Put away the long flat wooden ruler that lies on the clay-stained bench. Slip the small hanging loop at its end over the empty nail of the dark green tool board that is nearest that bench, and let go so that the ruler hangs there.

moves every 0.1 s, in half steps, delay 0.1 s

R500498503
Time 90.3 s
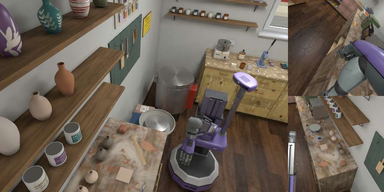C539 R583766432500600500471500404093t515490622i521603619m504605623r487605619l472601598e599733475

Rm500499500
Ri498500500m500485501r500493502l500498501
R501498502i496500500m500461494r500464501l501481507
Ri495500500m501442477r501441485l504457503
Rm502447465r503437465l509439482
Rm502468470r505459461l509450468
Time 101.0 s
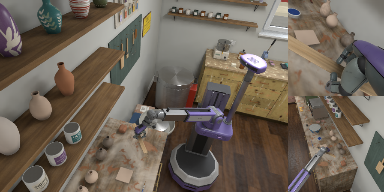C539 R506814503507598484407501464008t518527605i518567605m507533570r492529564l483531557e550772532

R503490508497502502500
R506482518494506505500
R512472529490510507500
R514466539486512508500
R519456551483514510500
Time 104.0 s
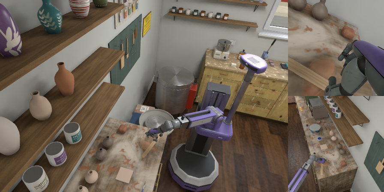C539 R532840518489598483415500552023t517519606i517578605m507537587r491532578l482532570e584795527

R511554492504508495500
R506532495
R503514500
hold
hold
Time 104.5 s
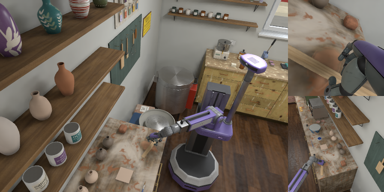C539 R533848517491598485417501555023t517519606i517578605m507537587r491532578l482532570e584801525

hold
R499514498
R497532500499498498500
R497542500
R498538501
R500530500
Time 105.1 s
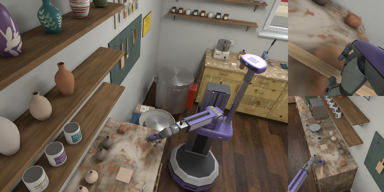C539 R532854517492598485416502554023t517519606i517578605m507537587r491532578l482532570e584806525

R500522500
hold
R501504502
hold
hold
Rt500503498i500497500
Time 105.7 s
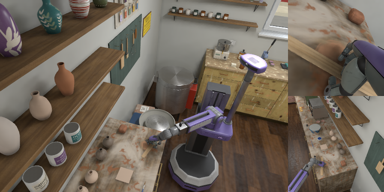C539 R532857517492598484416502554023t517519606i517578605m507537587r491532578l482532570e584809525

Rt500504498i500495500
Rt500504498
Rt500505499i500495500
Rt501505500i501495500
hold
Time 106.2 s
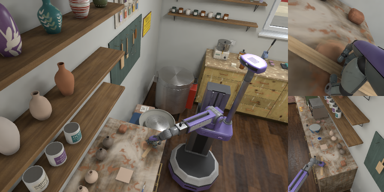C539 R532858517492598484416502554015t517524604i517572605m507537587r491532578l482532570e584809525

Ri500495500
Rt500501500i500496500
Rt499499499i500498499r500499499
Rt500502498i501497498m500499497r500499497l501500498
R502502499m500498496r500499496l501499497
Rt500505499i500496499m500498496r500499496l501499497
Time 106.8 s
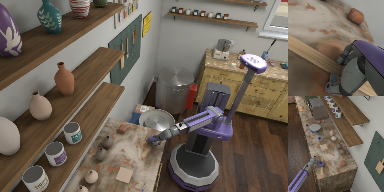C539 R532858517492598484416502554011t517526604i518568604m507536586r491531578l482532570e584809525

R500502500m500498496r500499496l501500497
Ri500495499m500499496r500499496l501500497
Rt501506498i501494499m500499496r500499496l501500497
Rm500499496r500499496l501500497
Rt500507497i501493498m500499496r500499496l501500497
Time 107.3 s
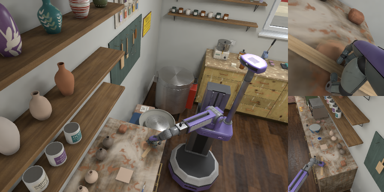C539 R533857517492598484416502554009t517527604i518567604m507534580r492530573l483531565e584809525

hold
Rt500508496i501492497m500499496r500499496l501500497
R500498500
R500496500t501510496i502490496m500499496r500500496l501500497
R500492500
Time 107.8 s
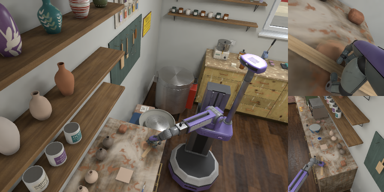C539 R533857517492598484416502554008t517527604i518567605m507532574r492529568l483531560e584809525

R500482500m500500497r500500497l501500498
R500472500
R500464500m500500498r500500497
R500460500
R500456500
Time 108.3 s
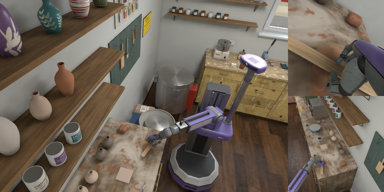C539 R532852517492598484416502554007t518527605i518567605m507532570r492529565l483531557e584805525

R500458500
R500464500
R501472502
hold
R500492500
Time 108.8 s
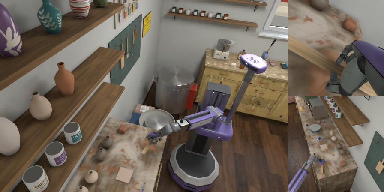C539 R532843517492598484416502554007t518527605i518567605m507532570r492529564l483531557e583797525

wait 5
R501500502
hold
hold
hold
R498490507498500501500
R495480516496502505500
R492468529494504509500
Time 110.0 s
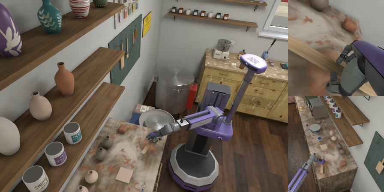C539 R532843517492598484416502554007t518527605i518567605m507532570r492529564l483531557e583797525

R488458537492506513500
R483446548491508514500
R482436559489510518500
R479426568487510522500
R477418575484512525500
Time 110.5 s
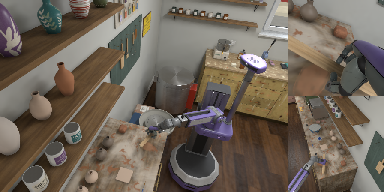C539 R528830529479595477420496560007t518527605i518567605m507532570r493529564l483531557e586788538

R476416578484514525500
R479416578485514526500
R480414580485514526500
R482414579483514528500
R480414580482514529500
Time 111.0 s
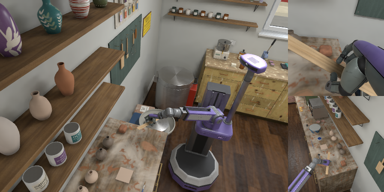C539 R522811545459586469427489568007t518527605i518567605m507532570r492529564l483531557e588780551

R483416580483514530500
R485418579484514529500
R486416581483514528500
R487416582482516529500
R489416581482516529500
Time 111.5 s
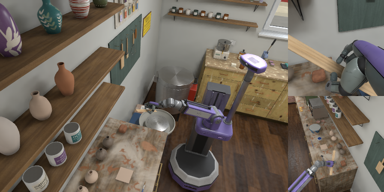C539 R517790565437569464438484577007t518527605i518567605m507532570r493529564l483531557e591772567

R490416580483516530500
R490418580481516532500
R491418582481516532500
R493418580481516532500
R496420581481516532500
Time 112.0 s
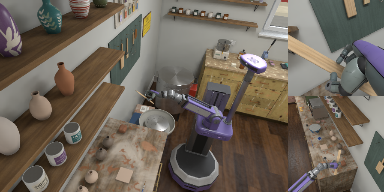C539 R514769585418545464453484587007t518527605i518567605m507532570r493529564l483531557e592765580

R496420581481516532500
R491420582481516532500
R484422582482516529500
R477424582482516529500
R469426581482516529500
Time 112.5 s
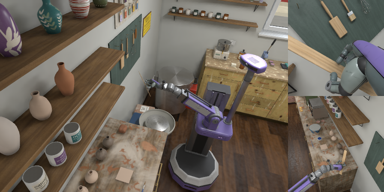C539 R512749606406518470468488594007t518527605i518567605m507532570r493529564l483531557e590759592

R460430580483514528500
R449432579485514526500
R438440574485512524500
R426448568486512521500
R413458563490510517500
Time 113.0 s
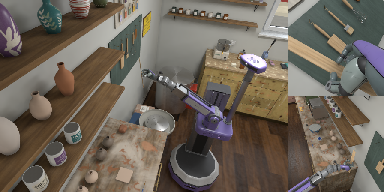C539 R501731626402493480480495598007t518527605i518567605m507532570r493529564l483531557e577751603

R405466557492508513500
R407478545494504509500
R412486536496504505500
R422496526
R435498517
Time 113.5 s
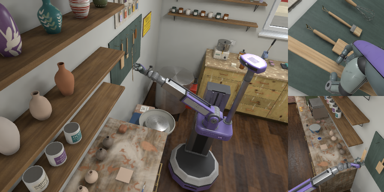C539 R479723640403482486485500599007t518527605i518567605m507532570r493529564l483531557e554746613

R450500510500500500500t500509496i502489494
R465500506
R482498503
hold
hold
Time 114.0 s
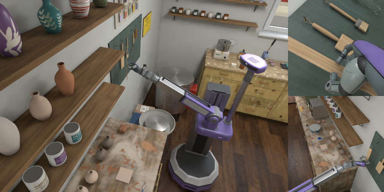C539 R468723643403482486486500599007t518527605i519567605m507532570r493529564l483531557e542746616

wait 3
R504496495
hold
R504496495
hold
hold
R491496494
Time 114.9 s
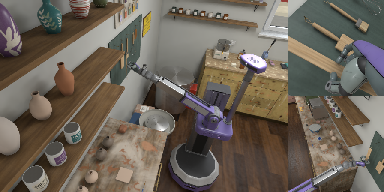C539 R468723643403482486486500599007t518527605i519567605m507532570r493529564l483531557e542746616

R480494493500498503500
R464492489498496504500
R459490489498496504500
R456490488500496503500
R458492491500496503500
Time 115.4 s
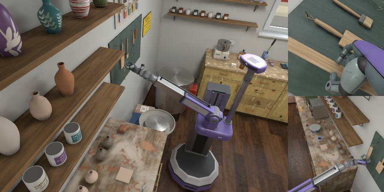C539 R462722641403480484484501599007t518527605i519567605m507532570r493529564l483531557e536745616

R465496496
R473498500
R481500502
R484502502
R485504504
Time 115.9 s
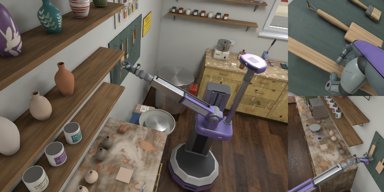C539 R453721641404479483482501598007t518527605i519567605m507532570r493529564l483531557e528745616

R485504504
R485502504
R485502504
R488504501
R491506502
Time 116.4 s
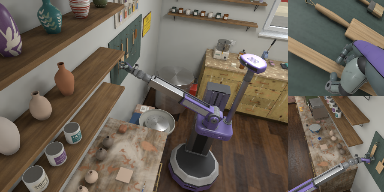C539 R448723643404479483482501598007t518527605i519567605m507532570r493529564l483531557e523746618

hold
hold
hold
Rt501507498i501492496
Rt500502499i500497499r500500499
Rt500499500i500501500r500500501l500500501
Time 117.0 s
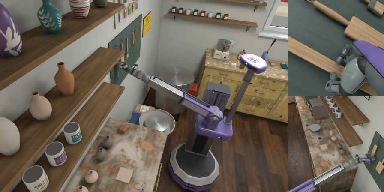C539 R447724643404479483482501598007t518527605i519567605m507532570r493529564l483531557e523746618

Rr499500500l499500500
Rt500498500i500502500r500500499l500500499
Rt499497500i499503501m500501504r500500503l500500502
Rt499495500i499506500m500502509r500500505l500500508
Rt498493501i498509500m500503510r499502510l500500506
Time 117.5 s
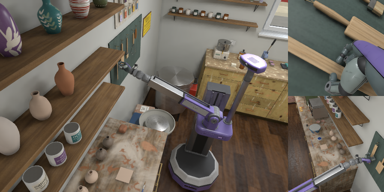C539 R447724643404479483482501598010t518525605i519568605m507532571r493528565l483531557e523746618

Rt499494502i498509500m499503509l500501509
Rm499502508r499501505
Rm500501506r500501504l500502506
Rt500499500m500501504r500501503l500501504
R503498498m500501502
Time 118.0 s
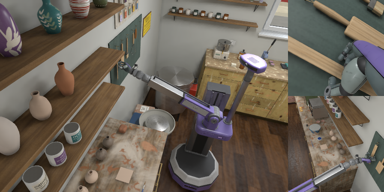C539 R447724643404479483482501598024t516518607i516579605m506536584r491530576l482532567e523746618

R512498493
R526498491m500500501l500500501
R542496486
R557496482
R570498477
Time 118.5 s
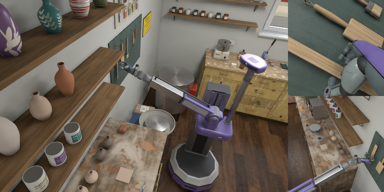C539 R451724642404479483482501598025t516517606i516579605m506536587r492531578l482532570e527747617

R579498475
R578498477
R569498478
R554498482
R540496487
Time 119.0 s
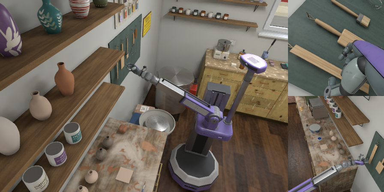C539 R469724637404479483482501598025t516517606i516579605m506536587r492531578l482532570e543748612

R524496492
hold
hold
hold
hold
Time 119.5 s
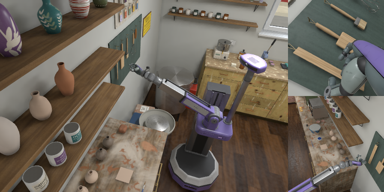C539 R474724635404479483482501598025t516517606i516579605m506536587r492531578l482532570e548748611

hold
hold
hold
hold
hold
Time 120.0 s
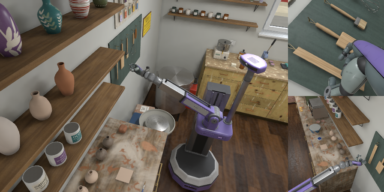C539 R474724635404479483482501598025t516517606i516579605m506536587r492531578l482532570e548748611

hold
hold
hold
hold
hold
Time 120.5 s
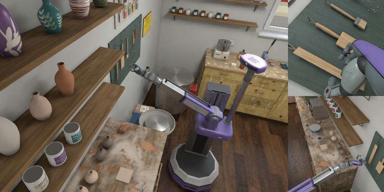C539 R474724635404479483482501598025t516517606i516579605m506536587r492531578l482532570e548748611

done
